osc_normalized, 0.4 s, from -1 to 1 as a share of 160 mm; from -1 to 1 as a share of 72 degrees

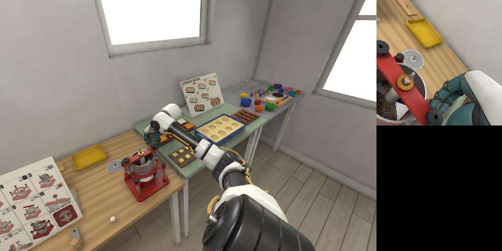R 499 -517 220, 0 0 -100, 100 3 0, 22, tips 16 26 125, 24 63 125, 7 63 126, -9 40 58, -22 40 53. Base. Camera 38 -83 746, 43 -71 -56, -86 -52 0

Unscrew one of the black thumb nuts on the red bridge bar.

[-0.006, -0.005, 0.004, -0.002, 0.002, -0.584, 0.30, 0.001, -0.021, 0.002, 0.001, 0.035, 0.001, 0.000, 0.042, 0.002, -0.006, 0.008, 0.028, 0.002, -0.011, 0.024, 0.000, 0.000, 0.000]
